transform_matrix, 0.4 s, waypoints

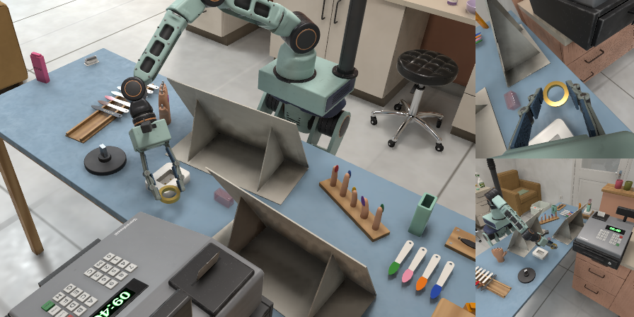R 674 23 91, 27 65 -71, 93 -37 1, 57. Base. Camera 1306 742 998, -61 -46 -65, -62 78 2
matrix: 0.260 0.928 0.266 0.674 0.660 -0.371 0.653 0.023 0.705 0.006 -0.709 0.091; gripper: 0.057
base: 0.000 0.000 0.000

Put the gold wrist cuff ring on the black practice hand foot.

matrix: 0.253 0.930 0.267 0.670 0.654 -0.368 0.661 0.004 0.713 0.007 -0.701 0.096; gripper: 0.044
